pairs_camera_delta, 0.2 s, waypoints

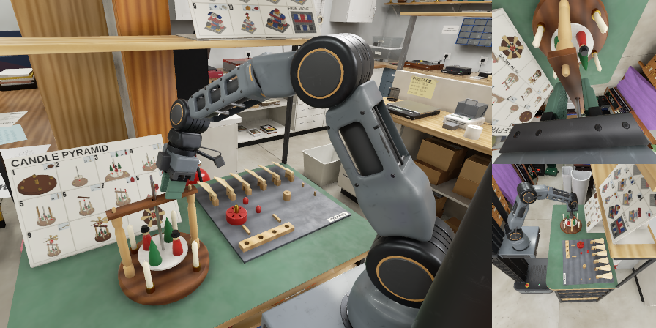R -182 65 688, -30 92 27, 55 40 -74, 27. Base. Camera 622, 2 -88 -47

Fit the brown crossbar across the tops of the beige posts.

position x=+0 y=+0 z=+0 rotation rx=+0.1 ry=-0.3 rz=+0.5 grip=+13 | base forward=+0 left=+0 turn_left=+0.0
